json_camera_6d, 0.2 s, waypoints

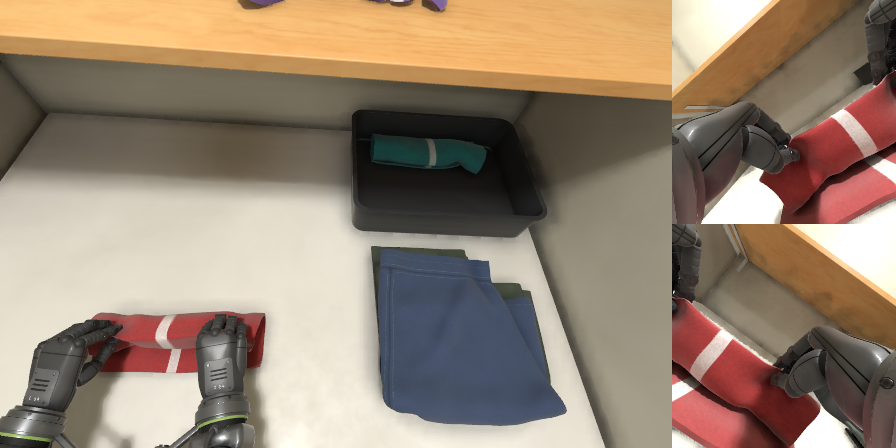R -188 161 498, -26 -23 94, -3 -97 -25, 3, tips 13 28 104, 18 44 106, 3 43 108, -12 40 103, -24 40 92. L -341 163 484, 9 -24 97, -5 97 25, 2, tips 16 -27 104, 18 -41 105, 3 -40 106, -11 -39 103, -23 -40 92. Base. Camera 590, 7 -52 -85
{"right": {"position": [-0.188, 0.161, 0.498], "rotation": [-0.965, 0.097, -0.244, -0.035, -0.968, -0.248], "gripper": 0.003, "thumb": [0.013, 0.028, 0.104], "index": [0.018, 0.044, 0.106], "middle": [0.003, 0.043, 0.108], "ring": [-0.012, 0.040, 0.103], "little": [-0.024, 0.040, 0.092]}, "left": {"position": [-0.341, 0.163, 0.484], "rotation": [0.995, 0.073, -0.071, -0.053, 0.967, 0.249], "gripper": 0.002, "thumb": [0.016, -0.027, 0.104], "index": [0.018, -0.041, 0.105], "middle": [0.003, -0.040, 0.106], "ring": [-0.011, -0.039, 0.103], "little": [-0.023, -0.040, 0.092]}, "base": [0.000, 0.000, 0.000]}

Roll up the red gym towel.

{"right": {"position": [-0.187, 0.195, 0.491], "rotation": [-0.965, 0.098, -0.244, -0.040, -0.971, -0.235], "gripper": 0.001, "thumb": [0.019, 0.068, 0.079], "index": [0.014, 0.017, 0.091], "middle": [0.005, 0.026, 0.097], "ring": [-0.011, 0.038, 0.102], "little": [-0.023, 0.040, 0.092]}, "left": {"position": [-0.340, 0.198, 0.478], "rotation": [0.995, 0.070, -0.068, -0.053, 0.973, 0.226], "gripper": 0.000, "thumb": [0.019, -0.066, 0.080], "index": [0.014, -0.016, 0.090], "middle": [0.005, -0.027, 0.098], "ring": [-0.010, -0.039, 0.102], "little": [-0.023, -0.040, 0.092]}, "base": [0.000, 0.000, 0.000]}
